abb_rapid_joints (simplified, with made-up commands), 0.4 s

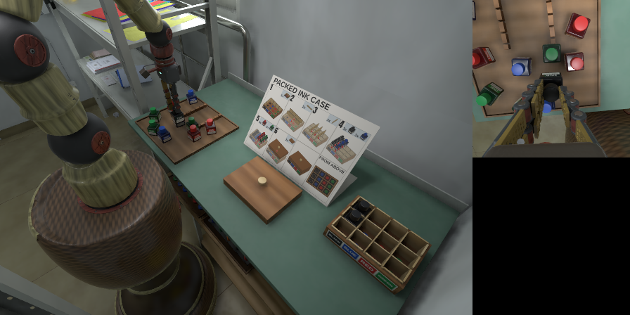R joints -51 -7 35 113 1 38 35, 286 325 158, 0 1 -100, 28 -96 -1, 25. Torso joints 263. Base. Camera 231 -543 715, 23 66 -72, 94 -35 -2
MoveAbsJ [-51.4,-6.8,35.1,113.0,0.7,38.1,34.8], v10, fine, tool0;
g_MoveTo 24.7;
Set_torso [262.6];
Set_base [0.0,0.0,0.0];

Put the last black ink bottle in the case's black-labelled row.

MoveAbsJ [-39.2,-11.1,33.7,116.1,0.7,41.1,22.1], v300, fine, tool0;
g_MoveTo 14.9;
